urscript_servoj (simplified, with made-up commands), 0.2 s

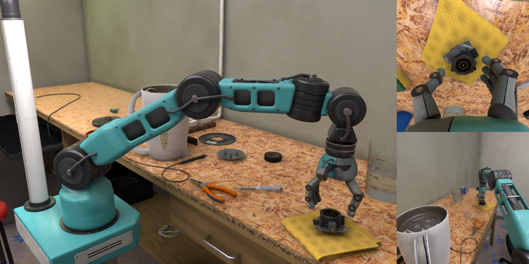R joints 58 52 46 1 81 -158, 356 -537 69, 0 0 -100, -17 99 0, 66, tips 0 -40 122, 19 39 123, 0 41 123, -19 39 123. Camera -335 -867 467, 63 71 -31, 75 -66 0
servoj([1.0101, 0.9104, 0.8099, 0.0107, 1.4201, -2.7606])
rq_move(96)
set_thumb([0.000, -0.040, 0.122])
set_index([0.019, 0.039, 0.123])
set_middle([0.000, 0.041, 0.123])
set_ring([-0.019, 0.039, 0.123])

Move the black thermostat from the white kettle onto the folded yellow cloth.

servoj([1.0080, 0.9150, 0.7082, 0.0270, 1.5184, -2.7752])
rq_move(65)
set_thumb([0.000, -0.048, 0.121])
set_index([0.019, 0.046, 0.123])
set_middle([0.000, 0.046, 0.123])
set_ring([-0.019, 0.046, 0.122])
